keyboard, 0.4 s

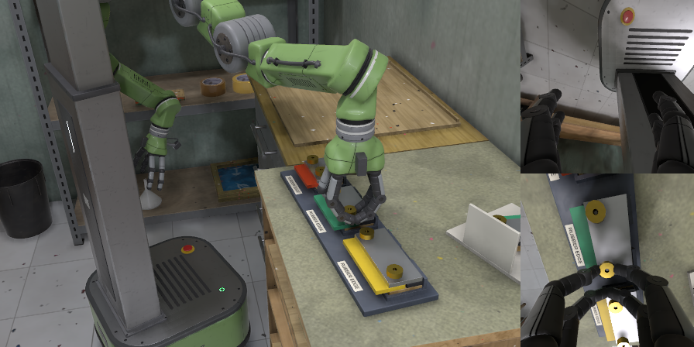R 130 543 786, 0 100 0, 100 0 9, 16, tips 17 -16 145, 18 16 146, -18 5 142, -18 -5 142. L -422 913 1579, -36 91 -22, 53 0 -85, 126, tips 18 74 147, 18 -74 147, -18 -74 147, -18 74 147. Base. Camera 1465, -3 50 86, 100 5 0

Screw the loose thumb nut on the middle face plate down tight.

R> a1 r1 e3 x15
